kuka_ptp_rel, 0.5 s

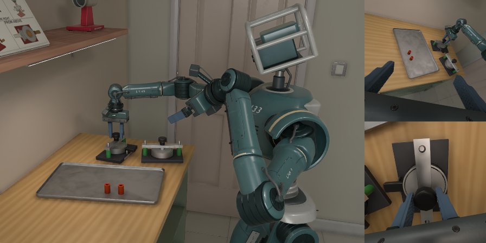R joints 85 50 -89 48 -91 86 -76, 562 -488 93, 0 0 -100, 96 -29 0, 38. L joints 74 52 -23 133 -83 83 43, 357 116 409, 48 -69 -54, -69 -68 27, 110. Torso joints 465. Base. Camera 542 1145 737, -16 -93 -33, -99 16 4

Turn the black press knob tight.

R: PTP_REL {A1 -0.42, A2 -0.55, A3 0.99, A4 -1.12, A5 -0.41, A6 0.69, A7 50.71}
R: GRIP(35.9)
